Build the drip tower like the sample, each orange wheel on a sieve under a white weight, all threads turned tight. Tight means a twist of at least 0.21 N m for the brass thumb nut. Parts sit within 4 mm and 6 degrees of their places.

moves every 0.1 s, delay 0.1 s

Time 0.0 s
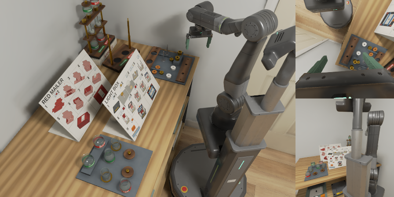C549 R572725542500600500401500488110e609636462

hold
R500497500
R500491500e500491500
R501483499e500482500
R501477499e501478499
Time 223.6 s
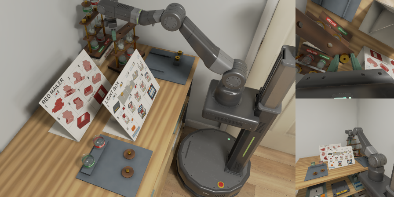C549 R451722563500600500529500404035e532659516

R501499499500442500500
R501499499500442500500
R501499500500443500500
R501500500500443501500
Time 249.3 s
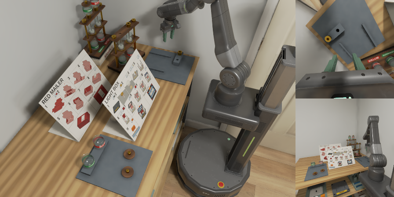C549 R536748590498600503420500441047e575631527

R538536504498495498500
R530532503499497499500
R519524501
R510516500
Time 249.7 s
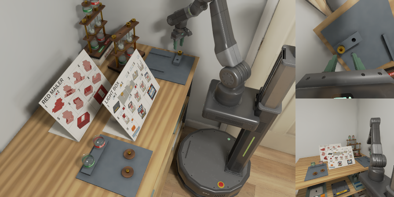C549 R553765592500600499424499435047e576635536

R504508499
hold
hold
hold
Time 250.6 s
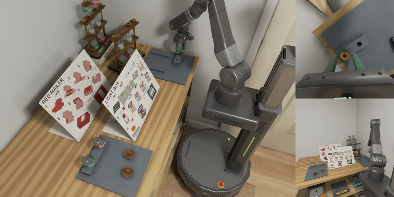C549 R556772592500600500424500435047e574638540

R500511499
R501508499
R501504499
R501501498
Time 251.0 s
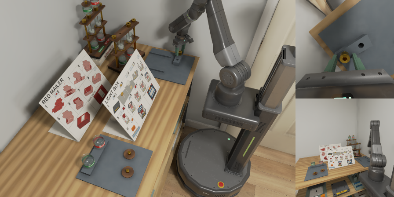C549 R556776593500600500424500435047e572641543

hold
R500499499501500500460
R500499499501500500460
R500499499500500500460
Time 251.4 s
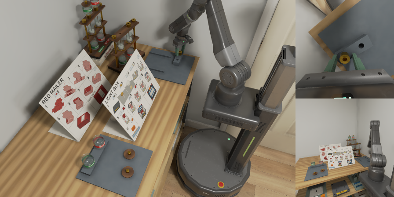C549 R556777592500600500424500435047e572641543

hold
R501499499
R501499499500500500468
hold
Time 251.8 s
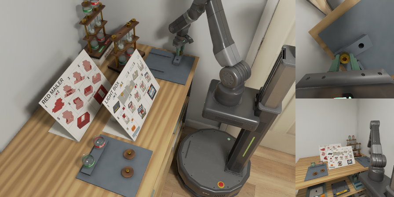C549 R556777592500600500424500435028e572641543

hold
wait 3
R501491498
R501482498
R500474498
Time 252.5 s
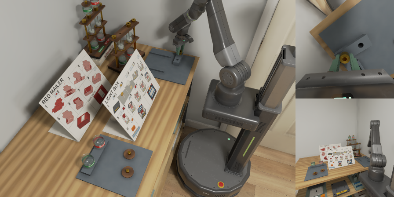C549 R556774592500600500424500435028e572640542

R497469498
R486465494500502500500
R473464489500505500500
R461463485500514500500
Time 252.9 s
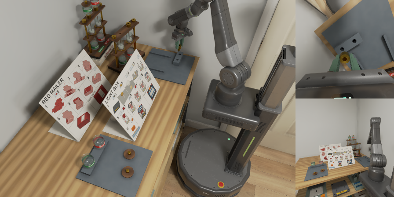C549 R551761591500600500423500437028e576634535

R455463483500522500500
R452463482500523500500
R451464481500521501500
R450465481500520501500
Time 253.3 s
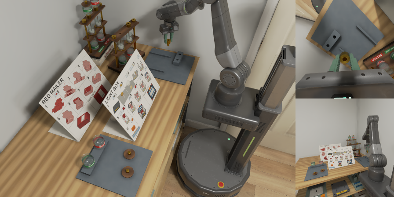C549 R531744584501600500407501463028e574630524

R450465481499520500500
R451465481499520500500
R451465482500520501500
R451465482500520501500
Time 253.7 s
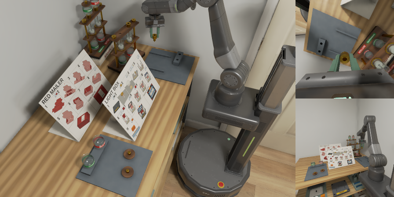C549 R509729576501600500400501493028e569630518

R451465482500521501500
R449466484500523501500
R448468488500524500500
R446473495500521500500
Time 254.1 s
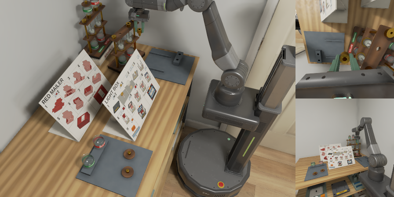C549 R486714569500600500404500527028e560634514

R446479503500518501500
R452491512500516501500
R463503518500515501500
R478510515500509501500
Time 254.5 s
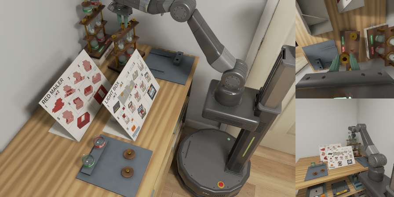C549 R463707571500600500414500552028e542649518

R491512508
R498506503
R501502500500500500500
hold
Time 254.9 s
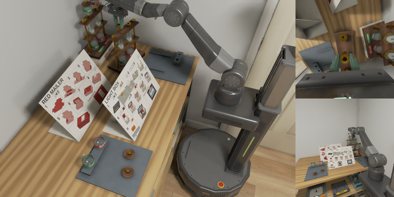C549 R459711575500600500417500556028e536658522

hold
R501499500
R501501500
R501503500
R501504499
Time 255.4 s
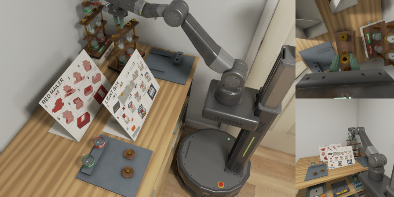C549 R459712575500600499417500556028e535658522

R501505499
R501505499
R501504499
R501504499
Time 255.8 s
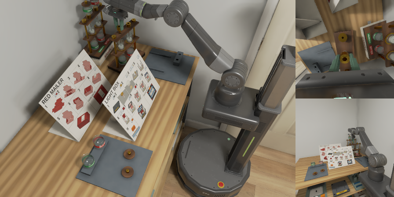C549 R459715575500600499417500556028e535658522

R501504499
R502505499
R502505500
R501504500
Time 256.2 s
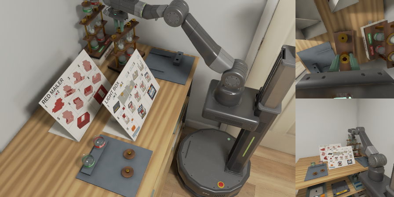C549 R459717575500600500417500556028e535658522

R501504499
R501504499
R501504499
R501505499
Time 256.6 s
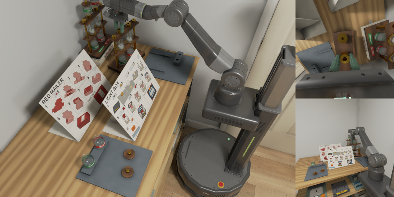C549 R459720575500600499417500556028e535658522

R501505499
R501503499
hold
hold
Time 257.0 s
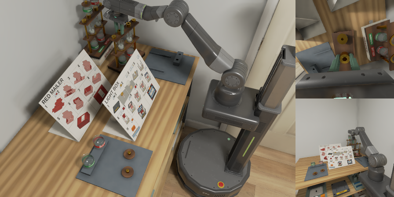C549 R459722575500600500417500556028e535658522

R501500499500500500510
hold
hold
hold
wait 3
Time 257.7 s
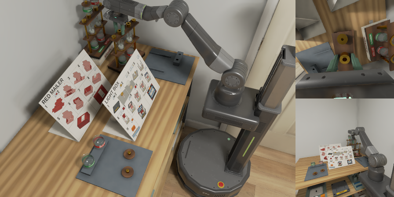C549 R459722575500600500417500556038e535658522

hold
R501492500
R501483499
R502473497
R502466492
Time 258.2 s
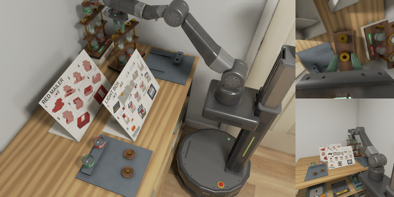C549 R459717575500600500417500556038e535658522

R501464477501497500500
R501466460501492500534
R502474447501486500500
R503485442502482500500
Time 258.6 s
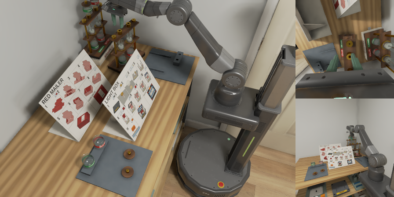C549 R459702562499600501413499549040e538652516

R502493440502482500500
R502496440501483500500
R502498440501484500500
R502498439501485500500
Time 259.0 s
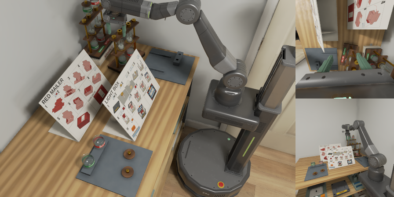C549 R460700536499600503403498524072e546641502

R502498439501485500500
R502499440501484500500
R502499440501484500500
R502499440501485500500
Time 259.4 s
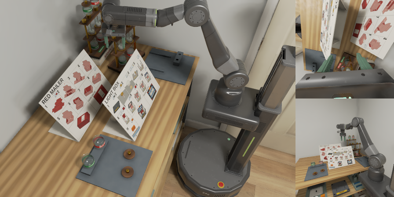C549 R460699509498600505400498500072e551635489

R502498440501484500500
R502498440501484500500
R502498440501484500500
R502499441501485500500
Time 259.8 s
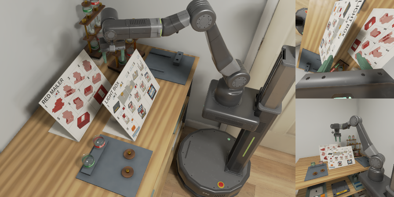C549 R460699482497600507403498475072e554634478

R501501441501484500500
R499502441501483500500
R495506441501482500500
R491510443501482500500
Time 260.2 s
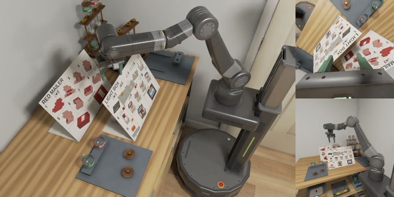C549 R459700455495600509412500452072e554636467

R485516446501483501500
R481521450501484501500
R477529456501485501500
R474536462500485502500
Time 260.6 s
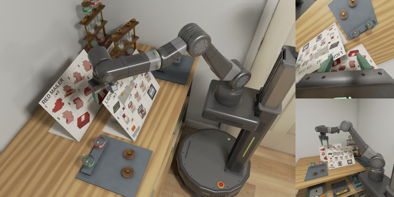C549 R452708431492599509428501431072e546646454

R477543470500486502500
R483547478500488501500
R489548485500492501500
R492547490
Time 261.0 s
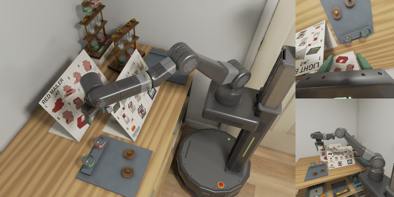C549 R442728419489599508443501418072e536661444

R495546494
R497546496
R499544498
R500539499
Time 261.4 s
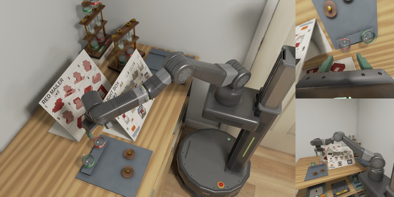C549 R440747416489599508444501417072e532670441

R501528500
R501517501
R501508501
hold
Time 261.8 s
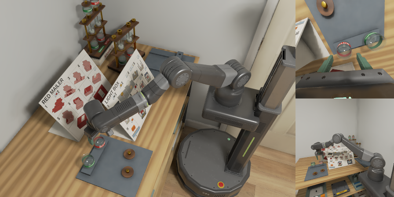C549 R439761415489599508444500417072e530674439

hold
R502498501
hold
R501500501
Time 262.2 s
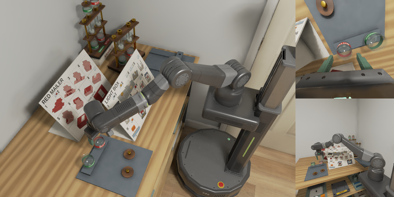C549 R439761415488599508444500417072e530675439

R501505501
R502510501
R502514501
R501516501
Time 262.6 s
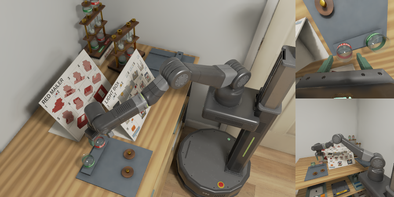C549 R439764416489599508444500417072e529676439

R501515501
R501512501
R502506501
hold
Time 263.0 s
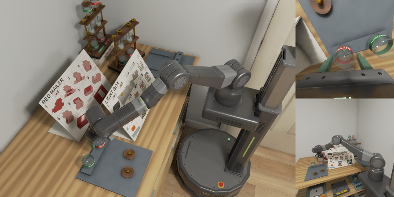C549 R439771416489599508444500417072e528679439

hold
R501499500500500500460
R501499500500500500460
R501499500500500500460
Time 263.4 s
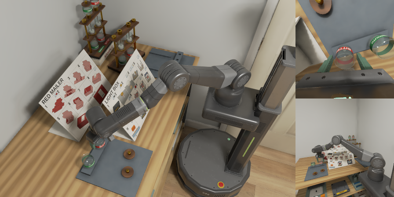C549 R439771416489599508444500417072e528679438

hold
R501499501500500500460
R502499501500500500490
R502499501500500500490
R501499501500500500490
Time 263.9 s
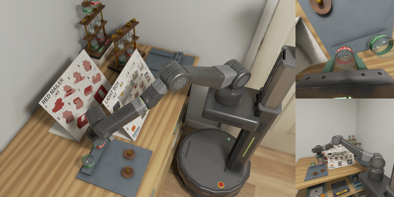C549 R439771416489599508444500417054e528679438

hold
hold
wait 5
R502499502
hold
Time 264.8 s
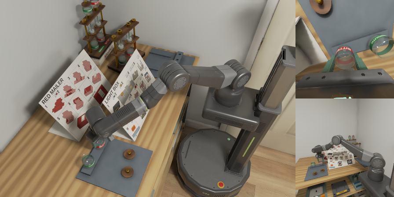C549 R439771416489599508444500417054e528679438

hold
hold
R501491501
R501482501
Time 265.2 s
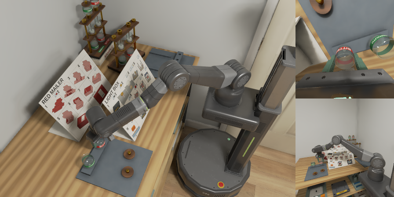C549 R439771416489599508444500417054e528679439

R501472501
R502464501
R503453502
R503445502
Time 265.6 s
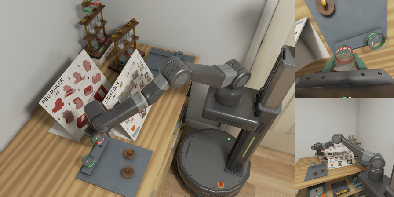C549 R439760416489599508444500417054e530674440

R504440504
R506438506
R509437509
R511438512
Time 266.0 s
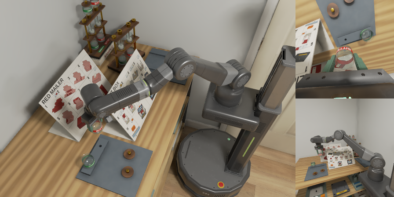C549 R441735418489599508444500417054e534664443

R515441518500501500500
R520445523
R526453531500502500500
R529461539500502500500
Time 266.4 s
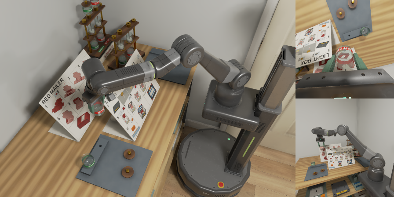C549 R447709425489599508443500418054e542652449

R528469547500502500500
R525476553500502500500
R519484558500502500500
R515489560501502499500
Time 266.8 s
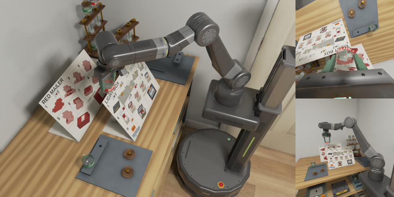C549 R458695445488599508440499420054e555636462

R511493561501503499500
R507496562
R505499563500502500500
R505500564500502500500
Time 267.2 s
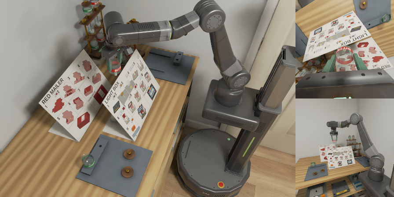C549 R463692472489599508438500422054e561630473

R505500563501502500500
R505500563501502500500
R504500563500502500500
R504500563500502501500
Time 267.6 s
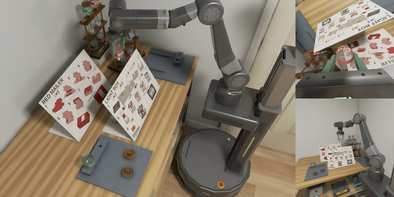C549 R464693500490599509436500424054e562629484

R504501562501502500500
R505501562501503500500
R504501563
R504500563500502500500
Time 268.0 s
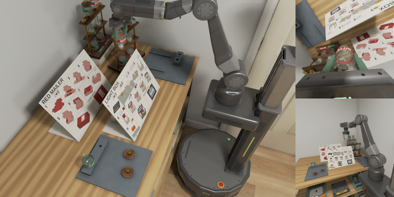C549 R465694527490599509433500426054e559630494

R504500562500502500500
R504501562501502500500
R505501562501502500500
R504501562500502501500
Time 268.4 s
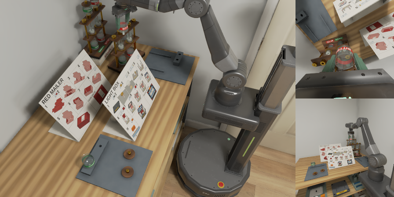C549 R467694556491599509431500428054e554636506

R504502562500503501500
R504503560501503500500
R504505552
R503508542501501500500
